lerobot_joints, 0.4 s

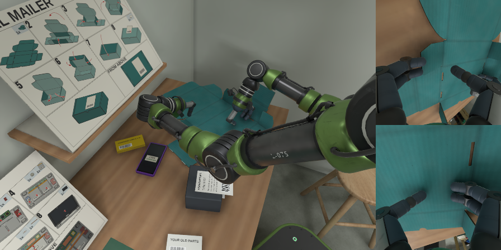R joints -9 18 79 38 -92 99, 568 -76 4, 1 -3 -100, 6 -100 3, 42, tips 0 -30 129, 12 29 131, -12 29 131. L joints 7 32 55 66 -90 79, 676 135 46, 14 -43 -89, -1 -90 44, 46, tips 0 31 130, 12 -29 131, -12 -35 132. Torso joints 578. Camera 62 541 740, 59 -41 -70, -58 -82 -1
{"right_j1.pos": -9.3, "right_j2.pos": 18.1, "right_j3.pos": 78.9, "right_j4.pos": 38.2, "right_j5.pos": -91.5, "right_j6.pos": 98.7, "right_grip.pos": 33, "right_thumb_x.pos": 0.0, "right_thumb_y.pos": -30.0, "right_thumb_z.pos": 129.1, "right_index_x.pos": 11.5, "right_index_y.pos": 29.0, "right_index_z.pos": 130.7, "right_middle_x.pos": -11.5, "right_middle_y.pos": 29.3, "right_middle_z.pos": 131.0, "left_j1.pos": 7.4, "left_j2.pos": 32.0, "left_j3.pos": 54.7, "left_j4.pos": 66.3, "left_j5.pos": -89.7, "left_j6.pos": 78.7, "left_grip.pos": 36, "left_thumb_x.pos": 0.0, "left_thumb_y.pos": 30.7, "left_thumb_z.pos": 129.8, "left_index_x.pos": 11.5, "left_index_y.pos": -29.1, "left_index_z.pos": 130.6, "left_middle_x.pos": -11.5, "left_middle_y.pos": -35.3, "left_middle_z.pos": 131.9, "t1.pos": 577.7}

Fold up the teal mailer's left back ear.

{"right_j1.pos": -9.9, "right_j2.pos": 18.2, "right_j3.pos": 77.5, "right_j4.pos": 37.0, "right_j5.pos": -90.5, "right_j6.pos": 98.7, "right_grip.pos": 43, "right_thumb_x.pos": 0.0, "right_thumb_y.pos": -43.0, "right_thumb_z.pos": 133.8, "right_index_x.pos": 11.5, "right_index_y.pos": 28.8, "right_index_z.pos": 130.8, "right_middle_x.pos": -11.5, "right_middle_y.pos": 29.2, "right_middle_z.pos": 131.1, "left_j1.pos": 6.4, "left_j2.pos": 31.7, "left_j3.pos": 56.9, "left_j4.pos": 69.9, "left_j5.pos": -90.0, "left_j6.pos": 80.9, "left_grip.pos": 31, "left_thumb_x.pos": 0.0, "left_thumb_y.pos": 30.5, "left_thumb_z.pos": 129.7, "left_index_x.pos": 11.5, "left_index_y.pos": -28.8, "left_index_z.pos": 130.5, "left_middle_x.pos": -11.5, "left_middle_y.pos": -21.8, "left_middle_z.pos": 129.5, "t1.pos": 576.9}
